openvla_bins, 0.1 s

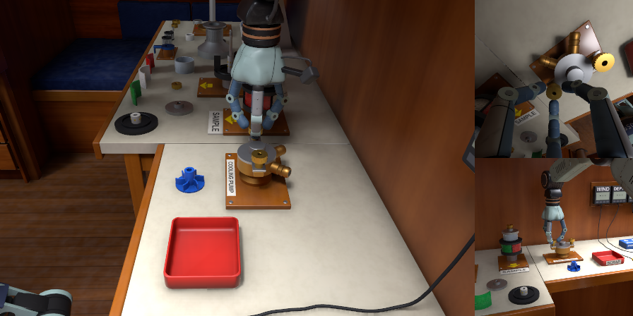R 33 -60 648, -2 83 56, -90 23 -38, 30, tips 0 -23 146, 20 11 146, -20 12 146. Camera 410, 2 -83 -56

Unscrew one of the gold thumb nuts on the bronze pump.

128 128 128 128 128 128 51 128 130 128 127 128 128 129 128 128
